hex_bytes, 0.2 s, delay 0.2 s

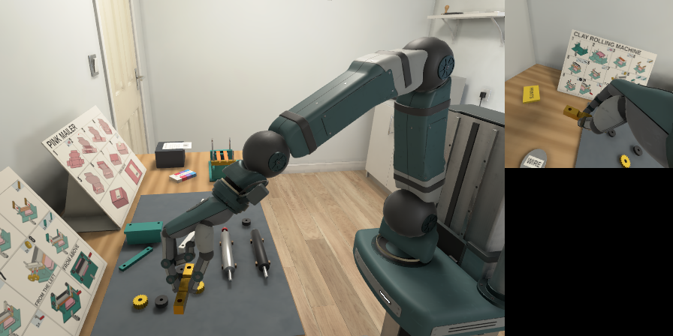R -99 360 390, -5 89 -45, -100 -3 5, 1, tips 15 35 125, 16 58 125, 7 45 62. Base. Camera 527, 0 39 92, 100 -1 0

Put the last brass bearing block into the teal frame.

6789A374B7808058E5FF4800800800800800800800800800800800800
